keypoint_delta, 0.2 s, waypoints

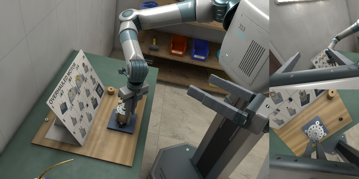R 87 835 735, 0 100 0, 82 0 58, 15. L 233 392 462, -76 7 65, 64 27 72, 128. Base. Camera 1783, 9 68 73, 99 -13 0

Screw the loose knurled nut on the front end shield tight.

R500500500499500479501500519 L500500500 B500500500
